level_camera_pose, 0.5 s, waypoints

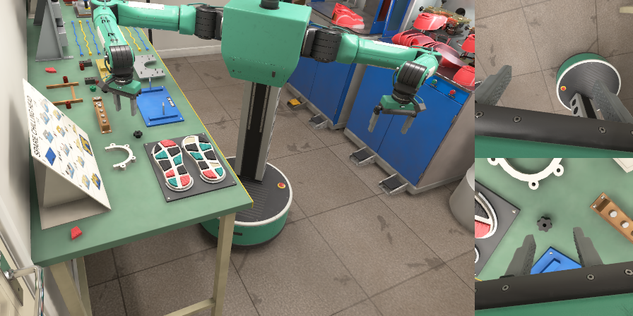R -341 704 1088, -3 100 5, -95 -5 30, 51. L 592 646 1008, 0 100 0, -100 0 -3, 110. Base. Camera 1700, 6 63 77, 100 -9 0
R415676522497600505405495530051 L648661502500600500400500497110 B500500500

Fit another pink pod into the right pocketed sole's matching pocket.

R378676558493599510440488579051 L648662502
